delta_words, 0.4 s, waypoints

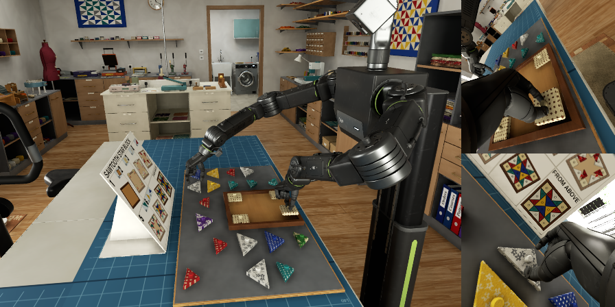R -156 552 1232, -1 100 0, -96 -1 -27, 24, tips 13 14 105, 13 65 106, 6 37 62, -8 34 56, -18 33 50. L 187 534 975, 0 100 0, 35 0 -94, 3, tips 13 -28 104, 14 -50 105, 5 -37 55, -8 -35 48, -18 -35 43. Base. Camera 597, -1 33 94, 100 2 0

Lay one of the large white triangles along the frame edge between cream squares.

R down 7 tipright 1 close 12t500508500i500489500m500500500r500500500l500500500 L left 2 down 6 tipaway 1 ccw 2 close 3t501492497i501508497m500500500r500500500l500500500 B500500500
